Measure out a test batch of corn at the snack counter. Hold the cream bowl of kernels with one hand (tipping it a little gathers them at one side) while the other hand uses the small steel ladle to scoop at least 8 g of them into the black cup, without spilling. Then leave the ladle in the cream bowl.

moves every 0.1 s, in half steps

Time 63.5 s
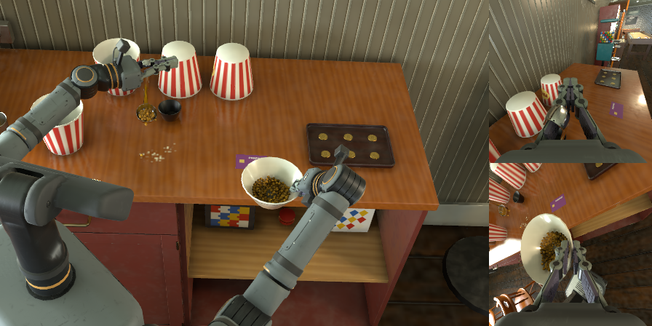C547 R545758469476577559583548471006e511751380 L466742559588507547547504412000e375743461

R501472549500512500500 L529458477
R502468557502514502500 L536450472
R501466563502514500500 L544440469
R502464565502516500500 L553434463
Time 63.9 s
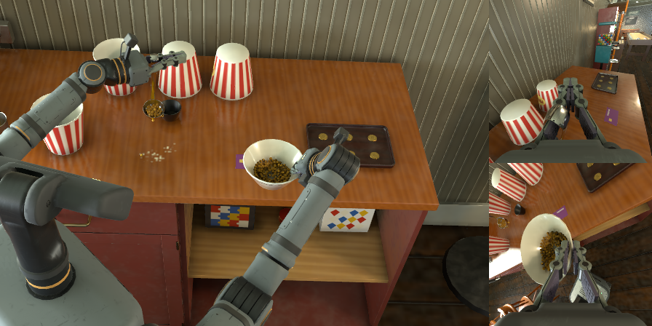C547 R545753480481577560580548464006e511743385 L472735555588507547547504412000e375743462

R502462567502516500500 L560426460
R503464564502516500500 L567422455
R502466557502514500500 L572418452
R502472545502512500500 L579416447
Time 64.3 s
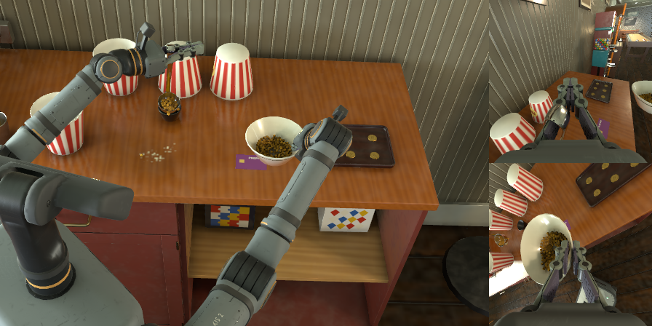C547 R545748493487578561577547456006e512731391 L484722548588507547547504412000e383745463

R502476535502510502500 L581416444
R500482520 L586418442
R500486510504504503500 L588420441502498500500
R500490500 L592426439
